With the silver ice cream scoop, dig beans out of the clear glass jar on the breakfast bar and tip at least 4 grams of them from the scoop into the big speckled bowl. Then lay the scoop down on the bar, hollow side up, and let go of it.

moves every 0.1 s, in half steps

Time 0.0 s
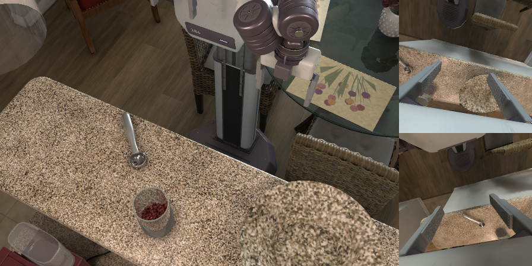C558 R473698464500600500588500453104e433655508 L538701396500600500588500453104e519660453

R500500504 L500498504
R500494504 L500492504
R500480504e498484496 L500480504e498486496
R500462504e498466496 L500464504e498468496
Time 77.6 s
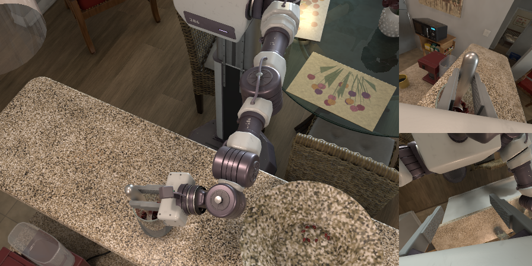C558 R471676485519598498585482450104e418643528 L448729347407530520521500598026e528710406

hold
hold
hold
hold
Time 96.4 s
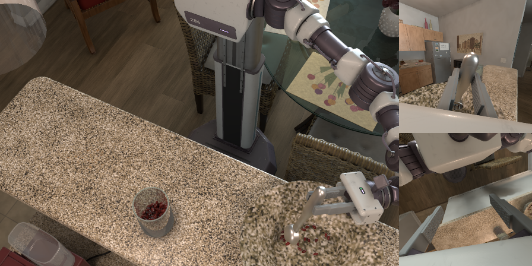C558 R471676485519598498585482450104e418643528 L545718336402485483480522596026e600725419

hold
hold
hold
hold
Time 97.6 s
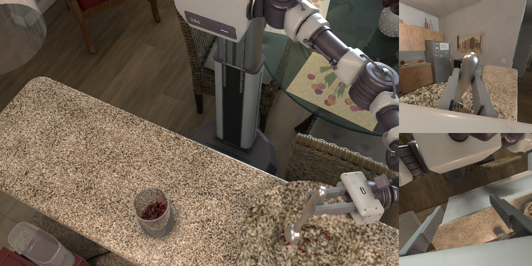C558 R471676485519598498585482450104e418643528 L545718336402485483480522596026e600725419

hold
hold
hold
hold
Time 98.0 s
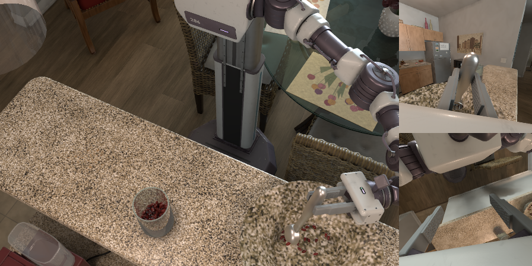C558 R471676485519598498585482450104e418643528 L545718336402485483480522596026e600725419

hold
hold
hold
hold
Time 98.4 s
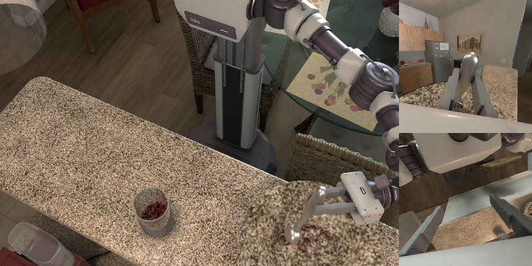C558 R471676485519598498585482450104e418643528 L545718336402485483480522596026e600725419

hold
hold
hold
hold
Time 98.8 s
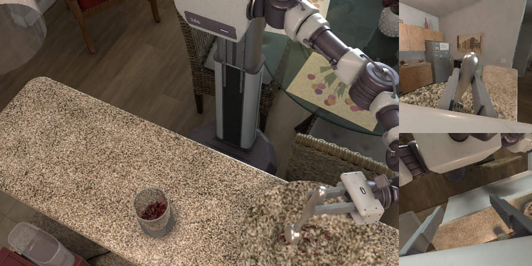C558 R471676485519598498585482450104e418643528 L545718336402485483480522596026e600725419

hold
hold
hold
hold
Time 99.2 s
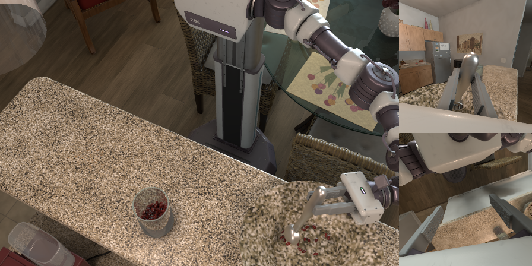C558 R471676485519598498585482450104e418643528 L545718336402485483480522596026e600725419

hold
hold
hold
hold
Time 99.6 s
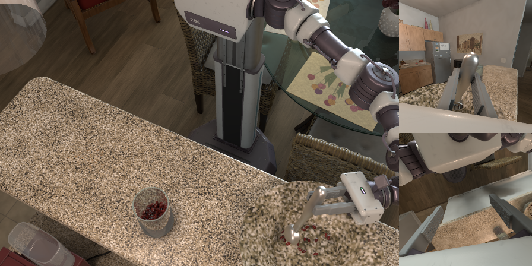C558 R471676485519598498585482450104e418643528 L545718336402485483480522596026e600725419

hold
hold
hold
hold
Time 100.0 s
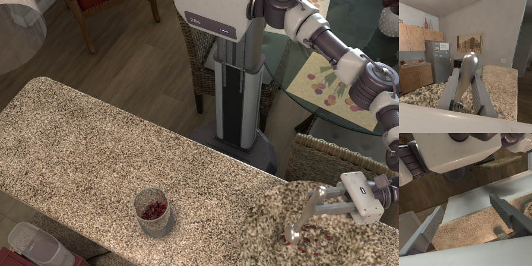C558 R471676485519598498585482450104e418643528 L545718336402485483480522596026e600725419

hold
hold
hold
hold
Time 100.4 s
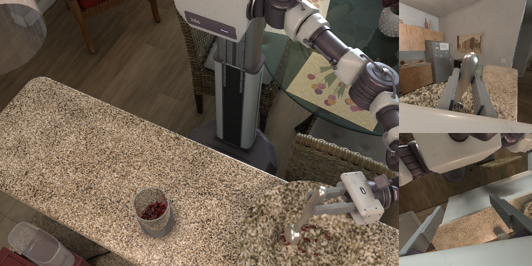C558 R471676485519598498585482450104e418643528 L545718336402485483480522596026e600725419

hold
hold
hold
hold
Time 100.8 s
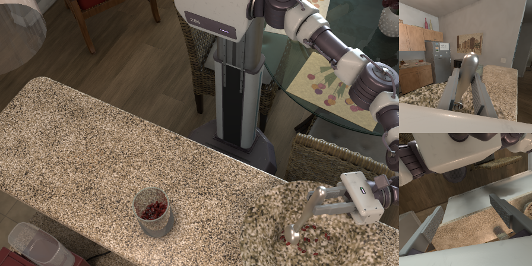C558 R471676485519598498585482450104e418643528 L545718336402485483480522596026e600725419

hold
hold
hold
hold
